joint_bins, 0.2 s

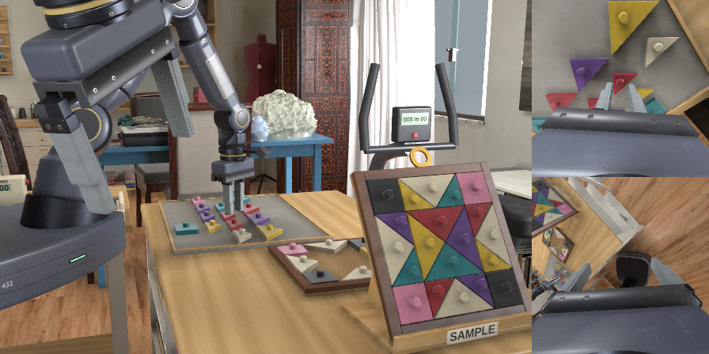R joints 6 43 9 41 -3 96 -3, 603 -236 1125, 0 39 -92, 4 -92 -39, 110. L joints 44 20 -28 112 5 31 -80, 196 541 861, 0 0 -100, -12 -99 0, 28. Torso joints 531. Base. Camera 919 -591 1197, -48 86 -19, 87 49 -1

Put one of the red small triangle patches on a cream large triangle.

128 128 128 128 128 128 128 255 132 133 131 128 131 123 125 65 128 128 128 128
